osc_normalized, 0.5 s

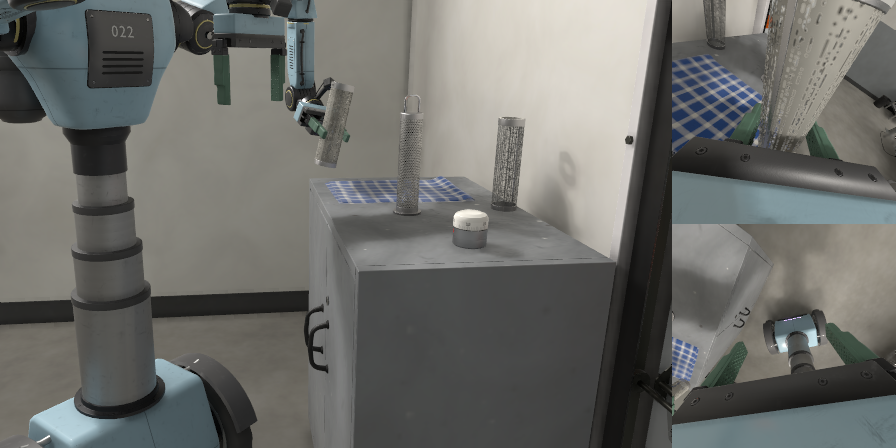R 421 14 1063, 0 0 -100, 0 -100 0, 110. L 223 505 936, 84 -39 -37, -34 -92 19, 57. Camera 1120 -702 1130, -57 78 -27, 80 60 2

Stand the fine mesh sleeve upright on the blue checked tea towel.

[0.000, 0.000, 0.000, 0.000, 0.000, 0.000, -1.00, 0.300, 0.346, -0.099, 0.214, -0.166, 0.177, 0.10]
